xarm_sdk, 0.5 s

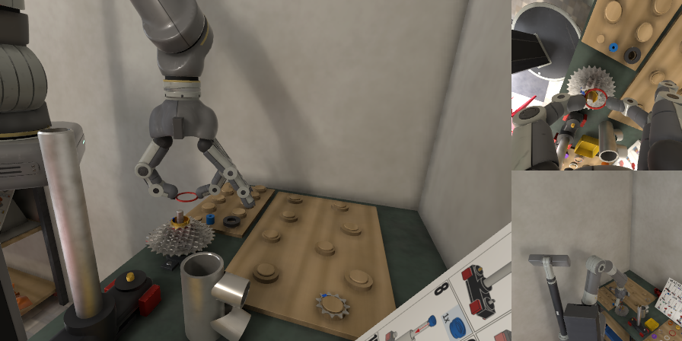R 357 -206 113, 1 1 -100, 94 -35 0, 32, tips 0 -30 158, 30 111 168, 0 25 160, -30 111 167. Camera 259 -678 320, 42 85 -31, 90 -44 4
arm.set_servo_cartesian([357.0, -205.8, 112.9, 179.8, -0.4, 69.5])
arm.set_gripper_position(177)
arm.move_thumb(0.0, -30.0, 158.0)
arm.move_index(30.3, 110.9, 168.2)
arm.move_middle(0.0, 25.1, 159.8)
arm.move_ring(-30.3, 111.0, 167.1)

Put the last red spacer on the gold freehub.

arm.set_servo_cartesian([339.8, -218.7, 81.9, 179.9, -0.1, 79.4])
arm.set_gripper_position(94)
arm.move_thumb(0.0, -29.0, 156.7)
arm.move_index(30.3, 116.1, 163.7)
arm.move_middle(0.0, 22.6, 158.6)
arm.move_ring(-30.3, 110.8, 167.2)
